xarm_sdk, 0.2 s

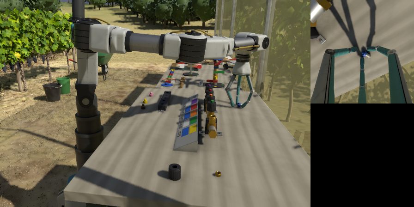R 709 -196 15, 0 0 -100, 100 5 0, 37, tips 0 -25 199, 22 12 200, -21 12 200. Base. Camera 81 -1193 387, 21 93 -31, 98 -22 0
arm.set_servo_cartesian([709.3, -196.3, 15.0, 180.0, -0.2, 92.7])
arm.set_gripper_position(179)
arm.move_thumb(0.0, -24.9, 199.3)
arm.move_index(21.5, 12.4, 199.7)
arm.move_middle(-21.3, 12.3, 199.7)
base.move(0.0, 0.0, 0.0)

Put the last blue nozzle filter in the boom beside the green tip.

arm.set_servo_cartesian([709.5, -196.2, 15.0, 180.0, -0.2, 92.7])
arm.set_gripper_position(140)
arm.move_thumb(0.0, -24.9, 199.9)
arm.move_index(16.5, 9.4, 200.7)
arm.move_middle(-16.3, 9.3, 200.7)
base.move(0.1, -0.2, 0.0)
